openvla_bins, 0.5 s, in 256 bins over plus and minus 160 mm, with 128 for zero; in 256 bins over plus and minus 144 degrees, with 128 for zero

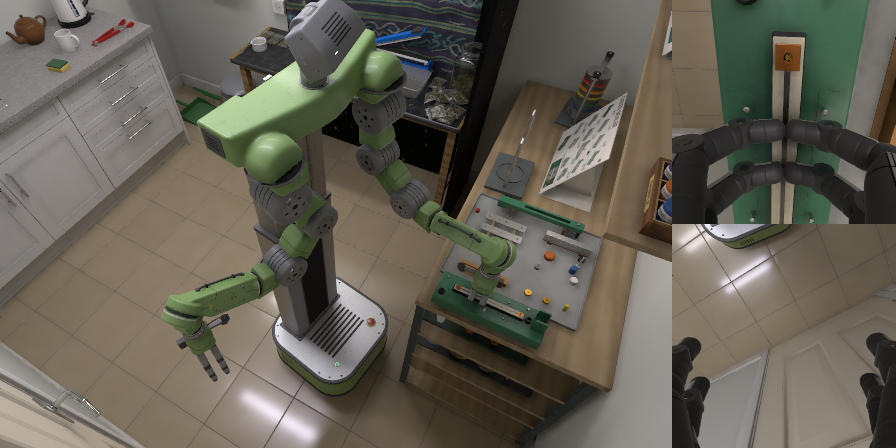R -359 364 1254, 4 62 79, 55 65 -53, 126, tips 18 -74 147, 18 74 147, -18 74 147, -18 -74 147. L 455 233 1416, 3 61 79, 49 -70 52, 0, tips 18 8 131, 18 -7 131, -18 -7 131, -18 8 131. Base. Camera 1341, -4 -62 -79

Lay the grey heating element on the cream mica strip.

128 128 128 128 128 128 255 128 128 128 128 128 128 128 128 128 128 128 128 128 128 128 128 128 128 15 128 133 129 128 121 130 128 120 130 128 136 130 128 128 128
